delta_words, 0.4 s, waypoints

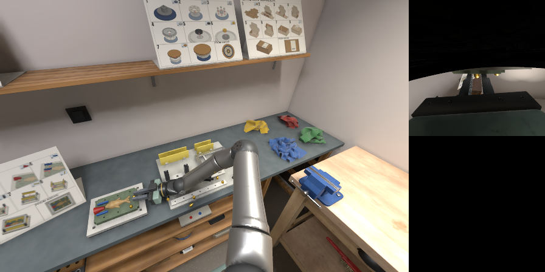R -328 691 442, -98 15 -16, 16 0 -99, 20. Base. Camera 1604, 0 60 80, 100 0 0

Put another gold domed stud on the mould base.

R right 11 up 19 near 3 tipaway 1 ccw 3 tipright 3 close 1 B500500500
